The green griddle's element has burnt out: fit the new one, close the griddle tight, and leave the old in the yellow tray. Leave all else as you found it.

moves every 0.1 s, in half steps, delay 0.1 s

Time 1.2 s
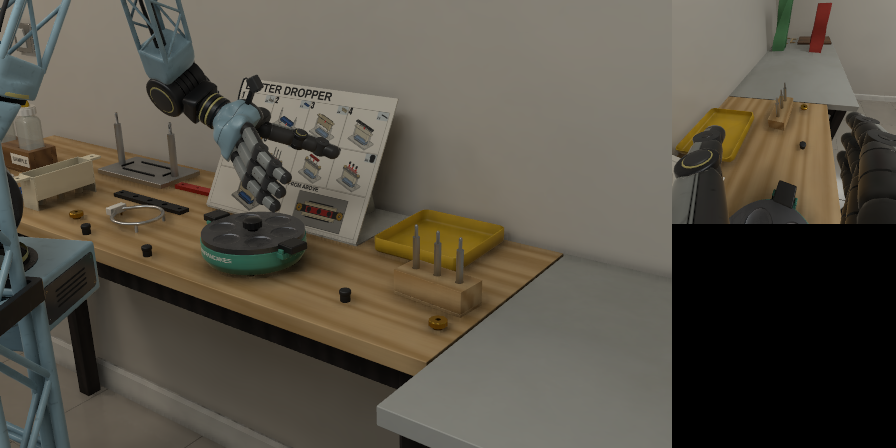C521 R483606591580545460452509413152t500408676i530590678m500590678r470590678e414479556

hold
Ri500503499r500503499
Ri500513494r500513494
Ri500520490r500520490
Ri500527483r500527483
Ri500521485r500521485
Ri500514489r500514489
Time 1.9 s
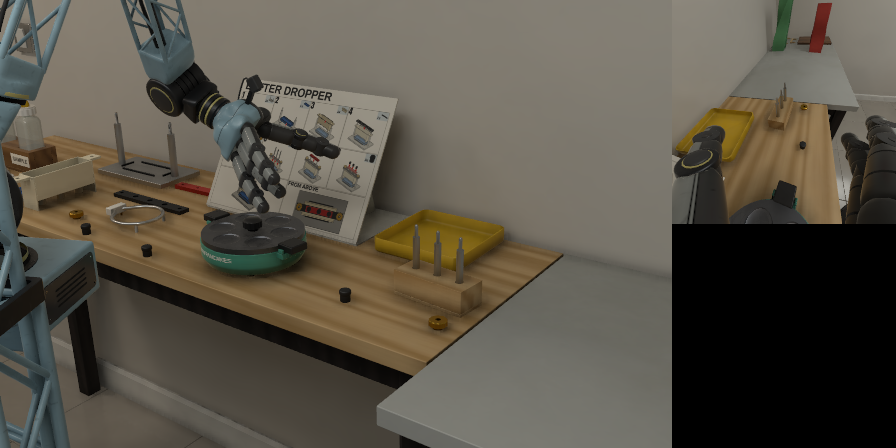C521 R483606591580545460452509413152t500407676i530618663m500590678r470618663e414479556

Ri500507494r500507494
hold
hold
R499500502511504498500t500504500m500497500
R495498504526512494500t500507500m500493500
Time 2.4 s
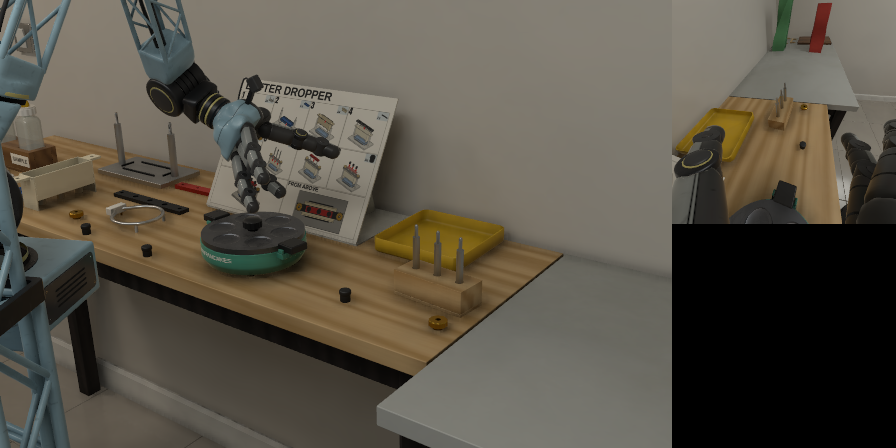C521 R483606591580545461452510413152t500408676i530624657m500590678r470624657e414479556

R492496504546520490500t500510500m500490500
R492496509562528487500t500510499m500490499
R490498508572536487500t500509499m500490499
R489496509574540488500t500508500m500490500
R488496511574542491500t500507500m500490500e463482465
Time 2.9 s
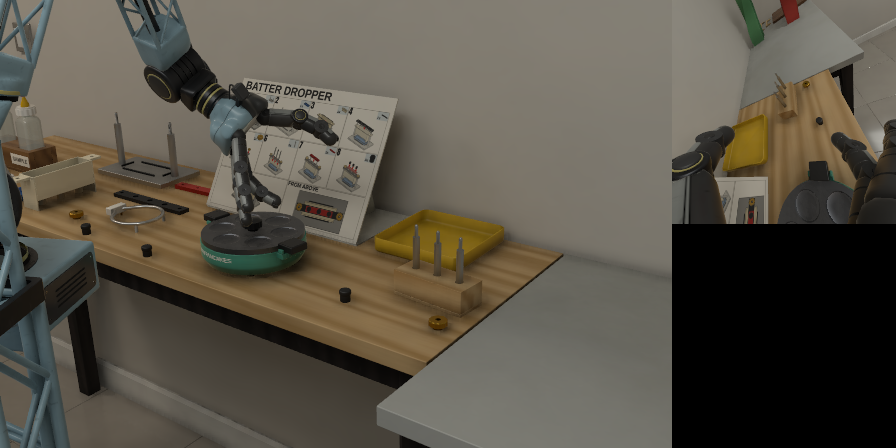C521 R480606594575558469435560453127t500423676i530624657m500573678r470624657e405474549

R489496509573544492500t500506500m500489500
R490498508572546494500t500507500m500489500
R489498509572548494500t500507500m500489500
R488496511570550497500t500508499m500489500
R489496509570552500500t500509500m500489500
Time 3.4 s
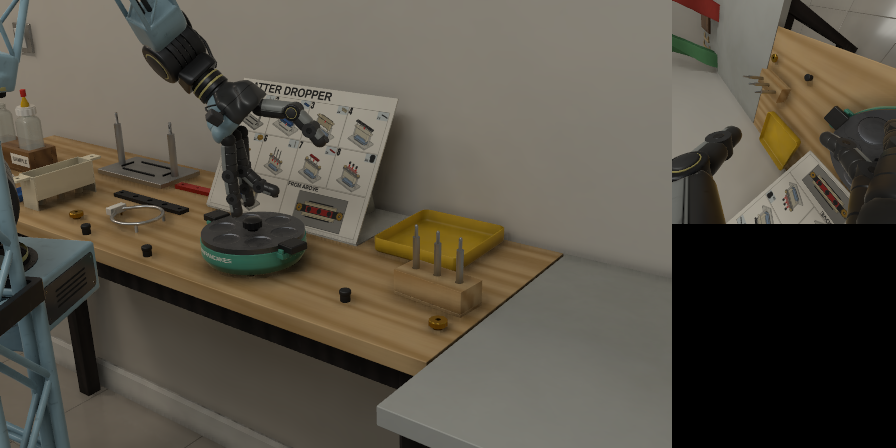C521 R476605597568571481436570532100t500432676i530624657m500556678r470624657e395470541

R490496508569554502500t500509500m500489500
R490498508565556504500t500509500m500488500
R489498509563558507500t500509500m500488500
R490498510562558509500t500509500m500488500
R489498509561560510500t500509500m500495500
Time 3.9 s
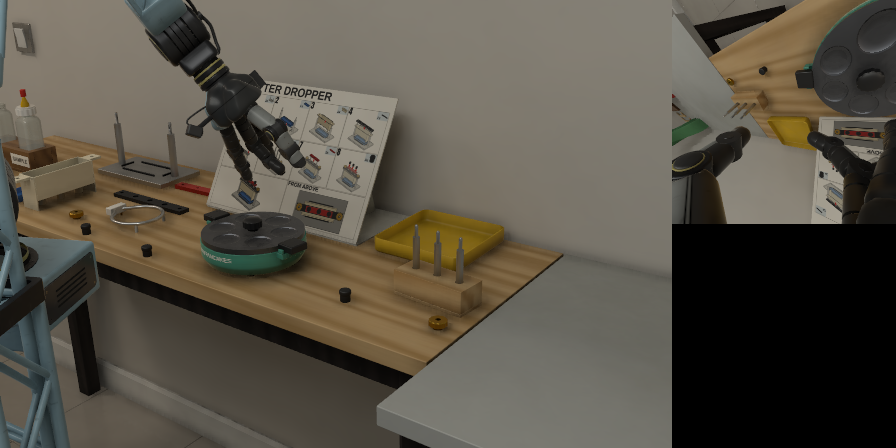C521 R473605600558581495471527592070t500445676i530624657m500539678r470624657e385468536

R489498509560562512500t500510500m500495500
R490498508559562514500t500511500
R490498508556564517500t500511500
R489498509554564520500t500507500m500499500
R490500510553564522500t500507498i500497502m500488497r500497502
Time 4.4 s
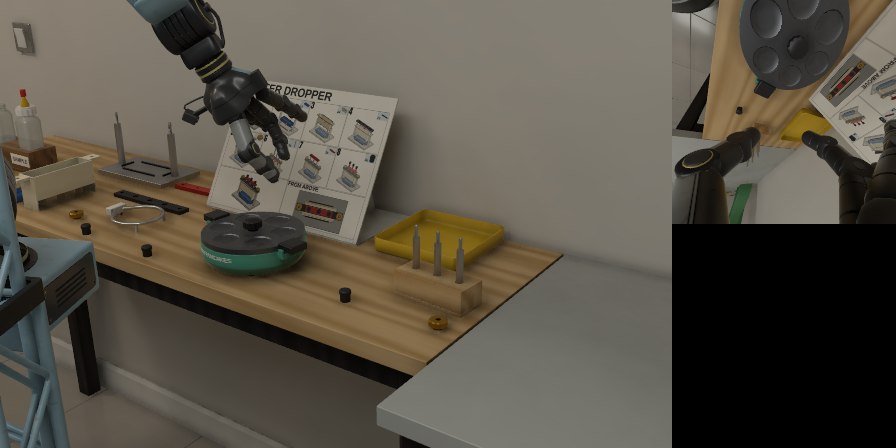C521 R470604602548587508526477594053t500458676i530624657m500534678r470624657e380467533

R490500510552566524500t500502500i500501500m500499500r500501500
R489500509549570527500t500504500
R488502511544572531500
R489504512539574532500
R489508512534576531500
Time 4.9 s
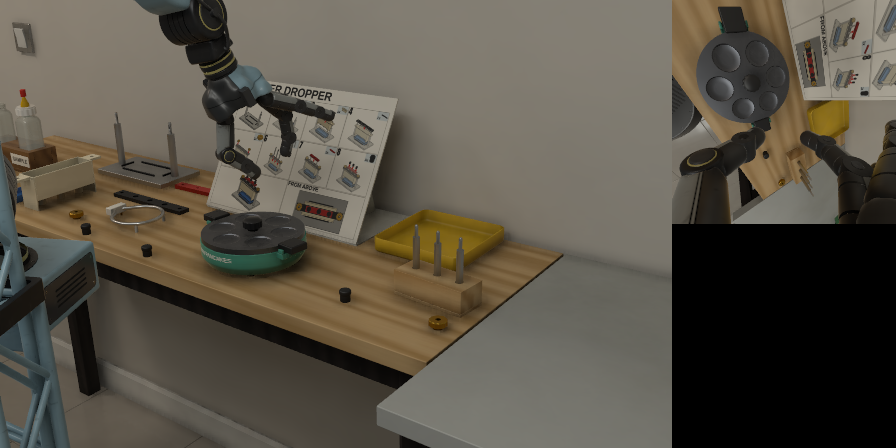C521 R467605605536591521583459539046t500463676i530625656m500532678r470625656e378466531

R488510514529578532500t500501500m500501500
R488508514523576530500
R489508512516568526500
R490510510513564524500
R489510512511564522500e527504507
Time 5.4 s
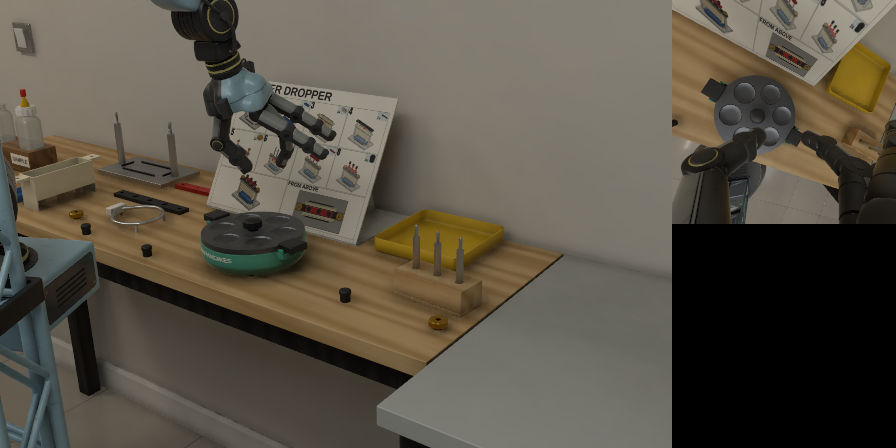C521 R464607608525595520592483465046t500464676i530625656m500533678r470625656e382467533

R490510510507564522500
R492510509507566522500
R491512513506566519500
R489512512505566518500
R490512510502568518500
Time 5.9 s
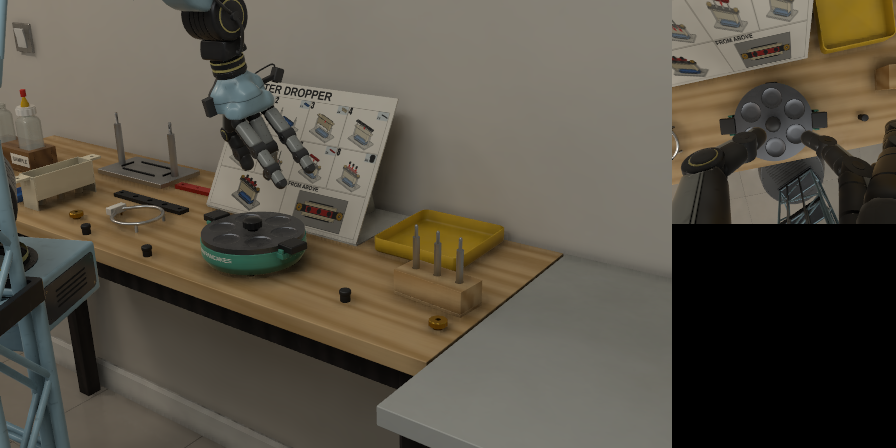C521 R461610611517598514555502416046t500464676i530625656m500533678r470625656e389468536

R492510512502570518500
R490512510500572517500
R490512510499572516500
R490510510498568513500
R493510510499550509500
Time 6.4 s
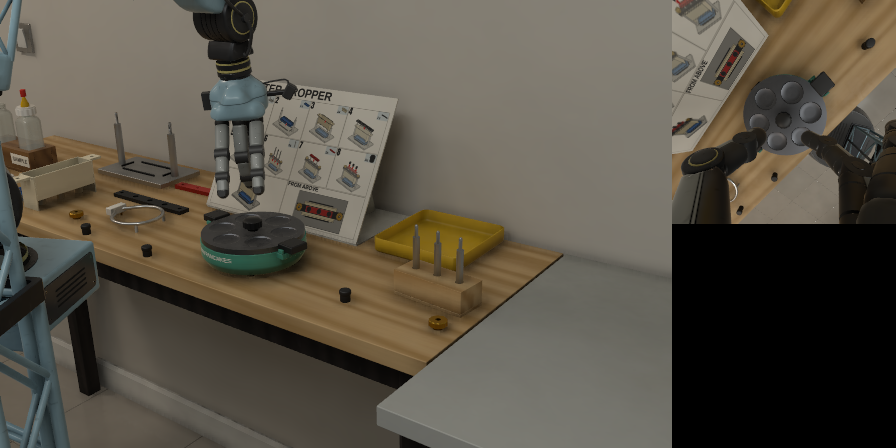C521 R458614614507600505483506402046t500464676i530625656m500533678r470625656e395470543

R495508507499534504500
R496508502499526504500e514504505
R496508502499524504500
R498508503499524504500
R497508505498526503500
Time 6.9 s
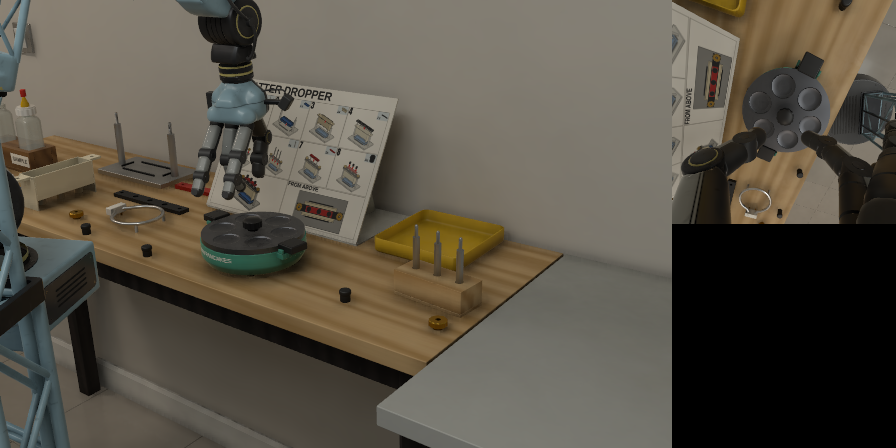C521 R457616615504600503458505409046t500464676i530625656m500533678r470625656e398471545

R498506503498522503500e494504523
R499508502501516503500e482502529
R498508503499512502500e481502528
R499506502499512502500e483502527
R500506500499512502500e482502526
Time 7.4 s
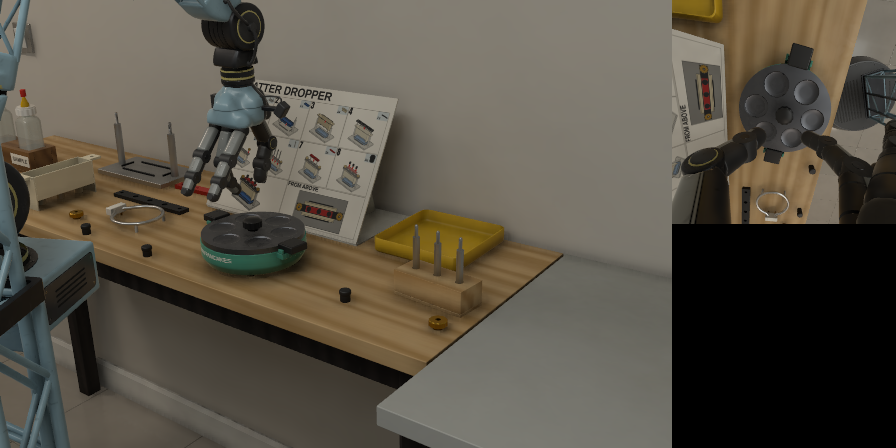C521 R456618616502600501441502419046t500464676i530625656m500533678r470625656e395472552

R499508502500510500500e482502526
R499508502500510500500e483504527
R499506502499510502500e483504527
R499506502499512502500e485504526
R499508502498512499500e483504525
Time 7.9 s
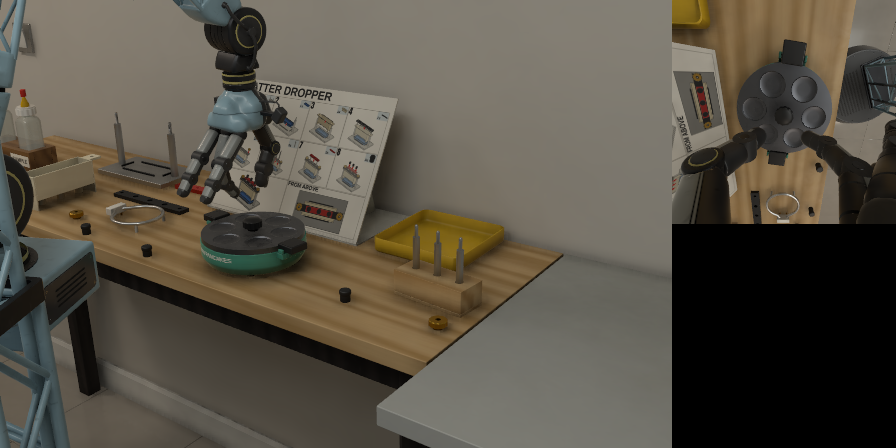C521 R456620616500600501433501426046t500464676i530625656m500533678r470625656e391473559

R498508499498510499500e482506526
R498508499499510502500e483506527
R499506502499512502500e485506526
R501510503500514500500e484508530
R499522502500518500500e480514542
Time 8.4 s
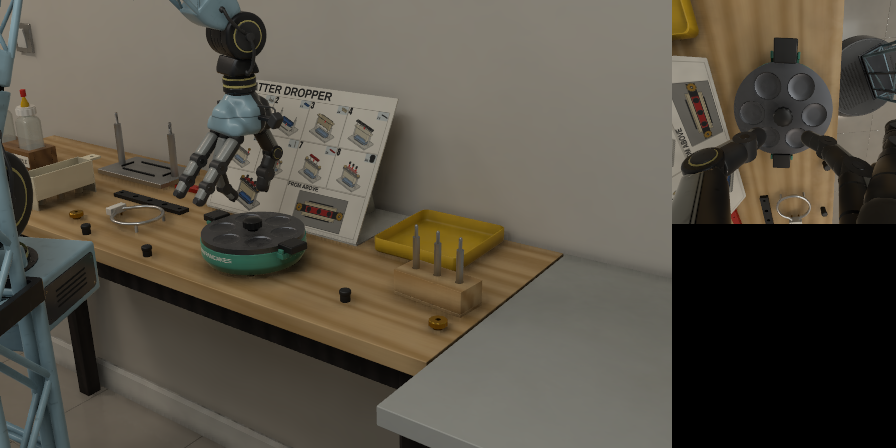C521 R456622616500600500426500433046t500464676i530625656m500533678r470625656e387474565

R500526500500518500500e480516547
R500516500500510500500e484512533
R500504500500504500500e489506516
Re492504512
R500502500
